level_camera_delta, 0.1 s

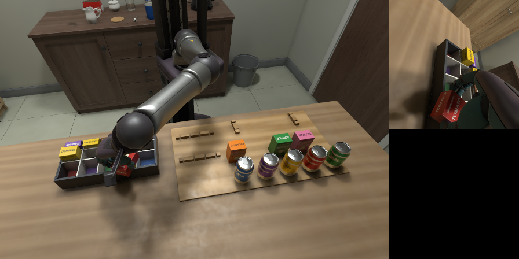R -235 533 347, 5 98 18, -97 0 25, 55, tips 15 12 125, 24 82 126, 6 81 126, -10 41 66, -21 39 60. Base. Camera 623, -2 74 67, 100 3 0

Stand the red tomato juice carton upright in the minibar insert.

R499505500500500500492t500504500i500495500m500495500r500500500l500500500
